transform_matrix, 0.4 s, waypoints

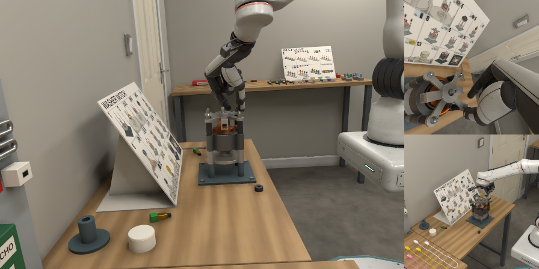R 523 -55 994, -24 -24 -94, 70 -71 0, 12, tips 15 40 178, 22 85 178, 9 62 105, -14 57 94, -30 55 85. Base. Camera 599 871 1165, 2 -96 -27, -100 0 -6
matrix: 0.670 0.701 -0.244 0.523 0.660 -0.713 -0.236 -0.055 -0.339 -0.003 -0.941 0.994; gripper: 0.012; thumb: 0.015 0.040 0.178; index: 0.022 0.085 0.178; middle: 0.009 0.062 0.105; ring: -0.014 0.057 0.094; little: -0.030 0.055 0.085
base: 0.000 0.000 0.000

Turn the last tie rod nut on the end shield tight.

matrix: 0.671 0.700 -0.244 0.498 0.659 -0.714 -0.236 -0.032 -0.340 -0.002 -0.941 0.994; gripper: 0.006; thumb: 0.023 0.048 0.176; index: 0.021 0.086 0.179; little: -0.029 0.056 0.085
